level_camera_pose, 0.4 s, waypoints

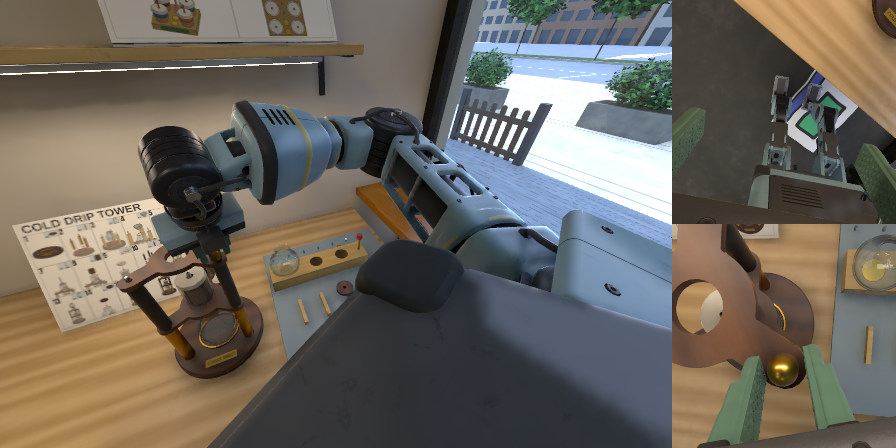R -224 313 317, -23 93 30, 78 -1 62, 29. L -323 166 -24, 0 100 0, 64 0 77, 110. Base. Head -50 38. Camera 634, 0 62 79, 100 0 0
R444578329477593530578499562029 L419542244500600500564500577110 B500500500 E500500

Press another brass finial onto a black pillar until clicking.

R443573330477593530578499562029 L419541244 E500499
